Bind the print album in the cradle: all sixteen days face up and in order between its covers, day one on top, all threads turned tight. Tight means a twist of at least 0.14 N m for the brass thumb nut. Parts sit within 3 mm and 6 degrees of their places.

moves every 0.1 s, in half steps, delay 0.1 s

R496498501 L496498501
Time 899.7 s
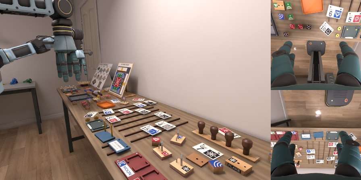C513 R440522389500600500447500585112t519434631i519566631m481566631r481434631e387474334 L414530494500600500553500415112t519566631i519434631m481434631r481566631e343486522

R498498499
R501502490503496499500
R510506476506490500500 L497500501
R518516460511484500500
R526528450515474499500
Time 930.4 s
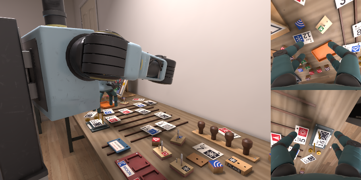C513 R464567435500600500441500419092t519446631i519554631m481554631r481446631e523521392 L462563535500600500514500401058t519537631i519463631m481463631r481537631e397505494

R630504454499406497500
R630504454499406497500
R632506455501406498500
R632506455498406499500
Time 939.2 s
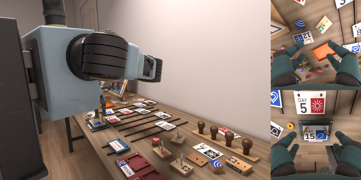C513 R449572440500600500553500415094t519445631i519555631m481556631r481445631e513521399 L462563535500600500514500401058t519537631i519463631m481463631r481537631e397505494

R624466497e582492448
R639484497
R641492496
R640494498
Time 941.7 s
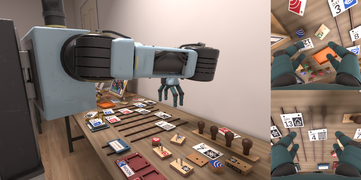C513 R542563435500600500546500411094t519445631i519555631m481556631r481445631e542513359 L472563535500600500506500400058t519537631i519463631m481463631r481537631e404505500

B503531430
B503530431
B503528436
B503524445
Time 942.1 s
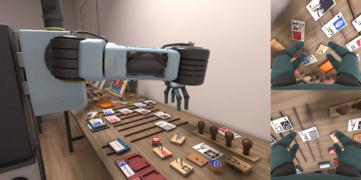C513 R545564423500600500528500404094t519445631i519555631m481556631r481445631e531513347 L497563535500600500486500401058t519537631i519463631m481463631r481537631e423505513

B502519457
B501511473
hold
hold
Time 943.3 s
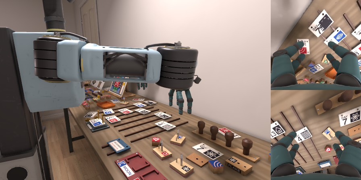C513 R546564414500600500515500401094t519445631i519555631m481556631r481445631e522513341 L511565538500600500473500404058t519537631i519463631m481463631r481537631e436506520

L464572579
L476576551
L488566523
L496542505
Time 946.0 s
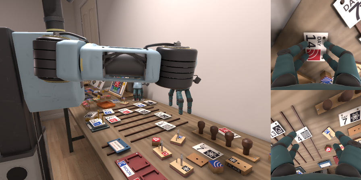C513 R546563414500600500515500401094t519445631i519555631m481556631r481445631e522513341 L503591554500600500473500404038t519527631i519473631m481473631r481527631e438516519

L499440497
L497400490500496500500
L493382477500490500500
L487400440500476500500
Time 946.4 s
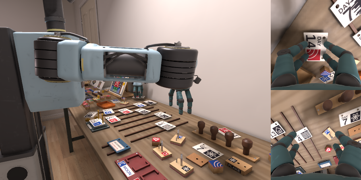C513 R546564414500600500515500401094t519445631i519555631m481556631r481445631e522513341 L503583554500600500473500404038t519527631i519473631m481473631r481527631e435512520

L480432404500460500500
L476464375499446502500e447482511
L473482364499440502500e457488508
L473492359497438501500e466494507
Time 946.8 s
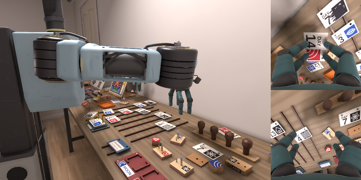C513 R546563414500600500515500401094t519445631i519555631m481556631r481445631e522513341 L501569541501600501493501400038t519527631i519473631m481473631r481527631e426508522

L472496357497438501500e476500502
L473496357498438499500e487500502
L473494357498438499500e498500499
L473496357497438501500e509500499
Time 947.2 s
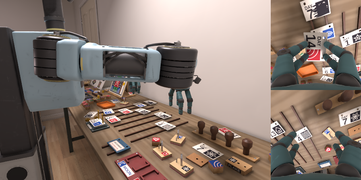C513 R546564414500600500515500401094t519445631i519555631m481556631r481445631e522513341 L497568517500600501529501404038t519527631i519473631m481473631r481527631e420507523

L472496357497438501500e522500499
L472496357497438501500e533498497
L474496355497438501500e544496494
L473496357497436501500e556496490
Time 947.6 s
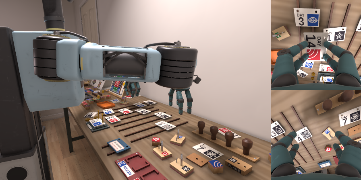C513 R546563414500600500515500401094t519445631i519555631m481556631r481445631e522513341 L493568493500600501562501422038t519527631i519473631m481473631r481527631e422506523

L473496357497436501500e569496486
L472496357498438499500e582496478
L472496357498438499500
L472496357498438499500
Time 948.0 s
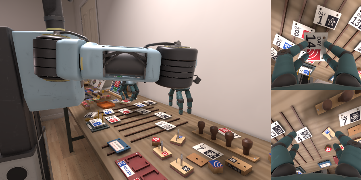C513 R546564414500600500515500401094t519445631i519555631m481556631r481445631e522513341 L489567469500600501587500450038t519527631i519473631m481473631r481527631e433506521

L472496357497438501500
Re500500500 L472496357497438501500e614498434
L474496362497440501500e611498424
Re499504502 L478496382497448501500e590500425
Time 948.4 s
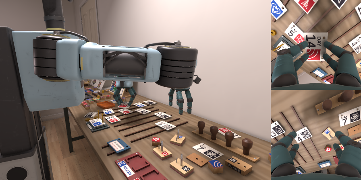C513 R546564414500600500515500401094t519445631i519555631m481556631r481445631e522513341 L484566444500600501599500485038t519527631i519473631m481473631r481527631e452505513

L481498409497460501500e568502439
L486500444498476499500
hold
hold
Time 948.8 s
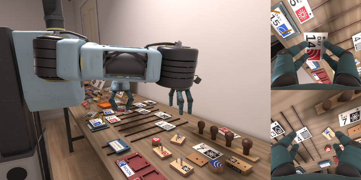C513 R546563413500600500515500401094t519445631i519555631m481556631r481445631e522513341 L481566427500600501599500511038t519527631i519473631m481473631r481527631e465505501

hold
hold
hold
hold
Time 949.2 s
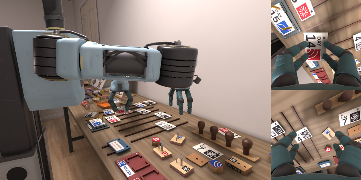C513 R546564413500600500515500401094t519445631i519555631m481556631r481445631e522513341 L481566427500600500599500512038t519527631i519473631m481473631r481527631e466505501

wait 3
B500500504
B500500515
B500499531
B500499546
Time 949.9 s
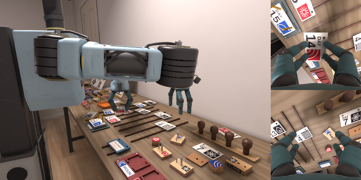C513 R546564415500600500516500401094t519445631i519555631m481556631r481445631e523513342 L481566427500600500599500514038t519527631i519473631m481473631r481527631e464505502

B499499559
L497500501 B499499567
B499499571
B500499570
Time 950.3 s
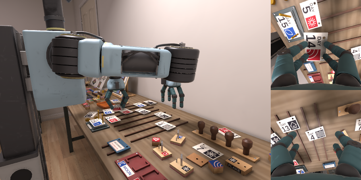C513 R541564435500600500532500405094t519445631i519555631m481556631r481445631e529513360 L474566437500600500596500529038t519527631i519473631m481473631r481527631e446505507

B500499565
B500499556
B499499543
B499499528
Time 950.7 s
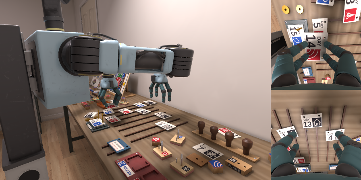C513 R530564458500600500550500413094t519445631i519555631m481556631r481445631e534513381 L465566447500600500588500547038t519527631i519473631m481473631r481527631e423505510

B500500512
hold
hold
hold
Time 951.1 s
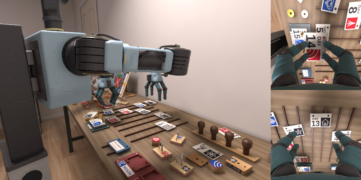C513 R526563463500600500554500416094t519445631i519555631m481556631r481445631e534513387 L462566448500600500586500552038t519527631i519473631m481473631r481527631e417505510

hold
hold
L498510499
L499520502500498500500
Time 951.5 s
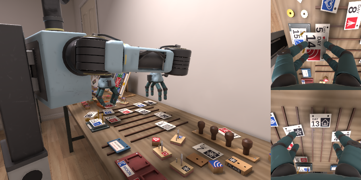C513 R527563463500600500554500416094t519445631i519555631m481556631r481445631e534513387 L462566449500600500586500552038t519527631i519473631m481473631r481527631e418505510

L499520502
L500510500
hold
hold
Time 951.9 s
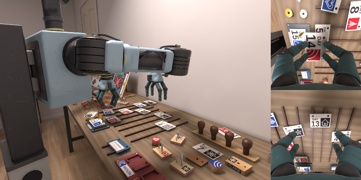C513 R527564463500600500554500416094t519445631i519555631m481556631r481445631e534513387 L462569449500600500585500552038t519527631i519473631m481473631r481527631e417507510

hold
L481502487
L462504476500502500500
L442508465
L433508460500502500500
